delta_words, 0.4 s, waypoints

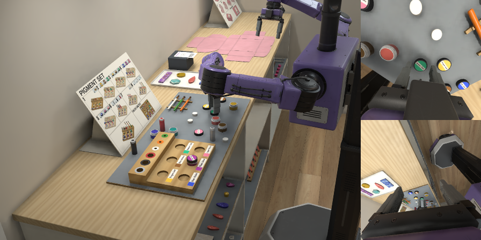R 389 649 1947, -21 92 -33, 84 0 -54, 94. L 96 843 1589, 0 100 0, -28 1 96, 49. Base. Camera 885, -3 49 87, 100 6 0

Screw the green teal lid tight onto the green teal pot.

R right 0 L down 18 near 1 tipaway 0 B500500500
